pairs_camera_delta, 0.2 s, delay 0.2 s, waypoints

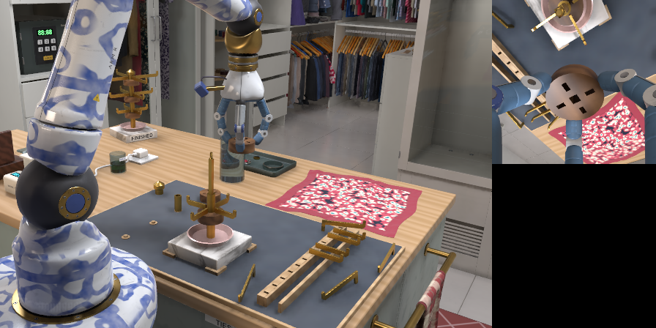R -9 -50 1091, -2 94 35, 8 -35 93, 51, tips 0 -32 146, 29 17 146, -29 17 146. Base. Camera 572, 3 -94 -34

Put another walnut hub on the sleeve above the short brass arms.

position x=-58 y=-3 z=-43 rotation rx=-0.4 ry=-0.3 rz=+0.4 grip=-15 thumb thumb_x=+0 thumb_y=+8 thumb_z=-3 index index_x=-11 index_y=-6 index_z=-4 middle middle_x=+10 middle_y=-7 middle_z=-4 | base forward=+0 left=+0 turn_left=+0.0
